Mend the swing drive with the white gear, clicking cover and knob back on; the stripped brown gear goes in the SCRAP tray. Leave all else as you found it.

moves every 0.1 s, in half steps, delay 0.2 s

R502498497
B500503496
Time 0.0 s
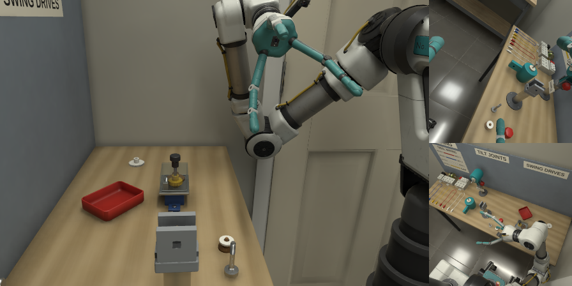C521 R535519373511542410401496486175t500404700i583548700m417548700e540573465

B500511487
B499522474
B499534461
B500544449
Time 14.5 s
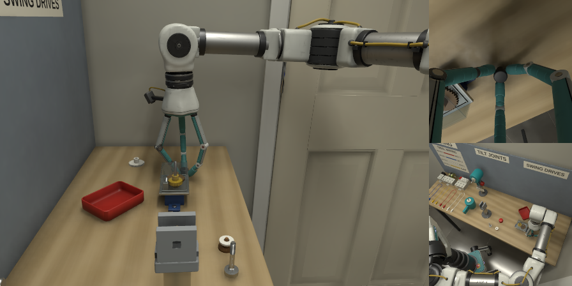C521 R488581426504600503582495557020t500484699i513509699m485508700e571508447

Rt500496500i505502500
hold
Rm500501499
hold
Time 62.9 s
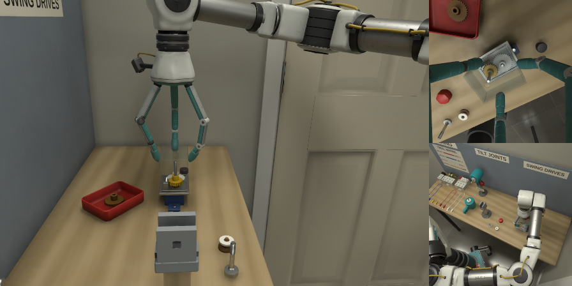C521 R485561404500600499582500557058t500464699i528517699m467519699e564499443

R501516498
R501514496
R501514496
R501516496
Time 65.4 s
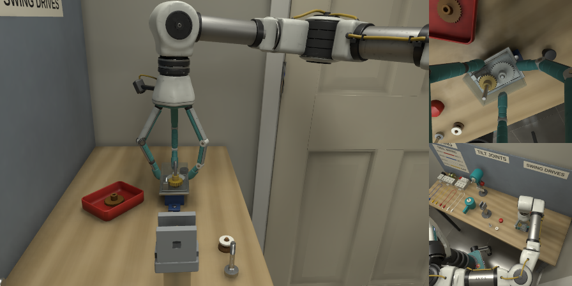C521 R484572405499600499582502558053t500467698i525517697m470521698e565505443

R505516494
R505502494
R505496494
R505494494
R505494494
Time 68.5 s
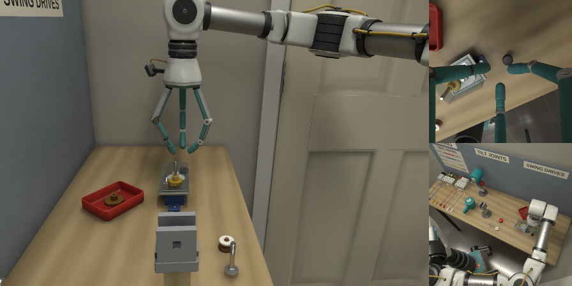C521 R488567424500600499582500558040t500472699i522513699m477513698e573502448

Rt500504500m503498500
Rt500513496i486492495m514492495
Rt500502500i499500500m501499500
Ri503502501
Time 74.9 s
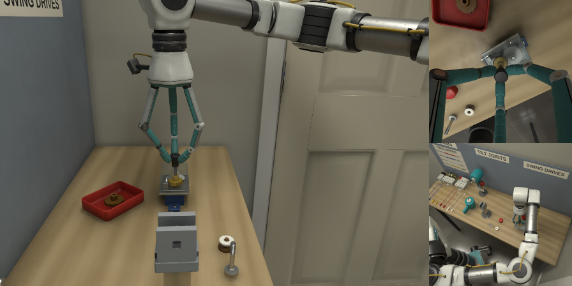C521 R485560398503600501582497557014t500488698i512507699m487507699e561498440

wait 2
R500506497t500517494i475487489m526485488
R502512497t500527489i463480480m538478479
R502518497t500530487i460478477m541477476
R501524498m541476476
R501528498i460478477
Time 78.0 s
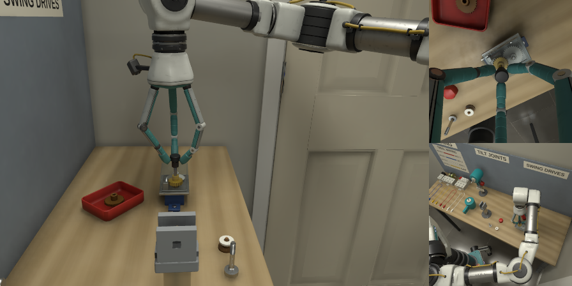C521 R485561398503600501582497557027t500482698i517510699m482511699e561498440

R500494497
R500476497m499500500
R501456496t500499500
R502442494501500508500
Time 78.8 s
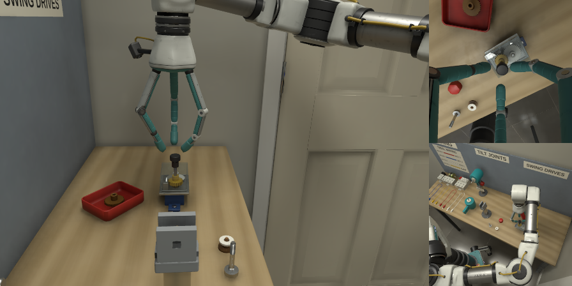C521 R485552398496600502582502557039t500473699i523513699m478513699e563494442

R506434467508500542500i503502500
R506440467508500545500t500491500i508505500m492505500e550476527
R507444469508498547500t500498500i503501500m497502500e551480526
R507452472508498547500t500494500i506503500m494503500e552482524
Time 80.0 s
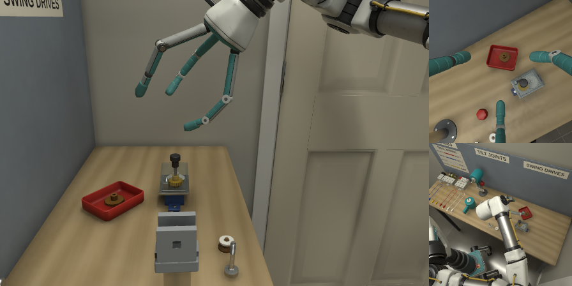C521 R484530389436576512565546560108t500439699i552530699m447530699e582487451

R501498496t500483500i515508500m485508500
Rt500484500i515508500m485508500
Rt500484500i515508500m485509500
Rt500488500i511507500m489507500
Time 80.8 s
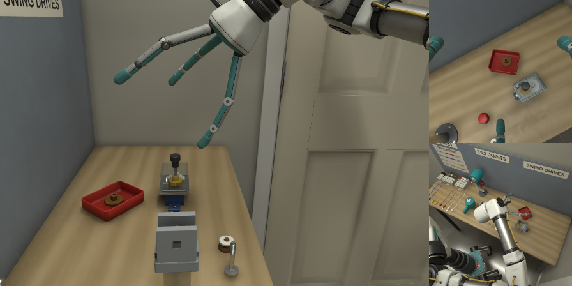C521 R484530388434574512564547560175t500404699i583548700m417548699e582487451

hold
hold
hold
hold
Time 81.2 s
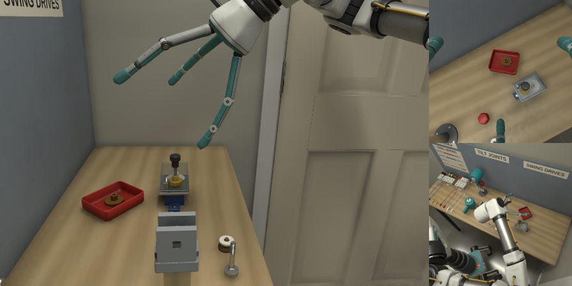C521 R484530388434574512564547560175t500403699i583548700m417548699e582487451

hold
hold
hold
hold
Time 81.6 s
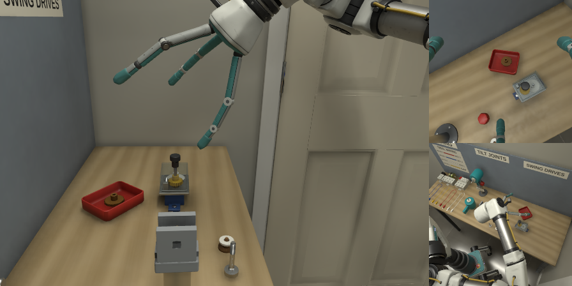C521 R484530388434574512564547560175t500403699i583548700m417548699e582487451

done
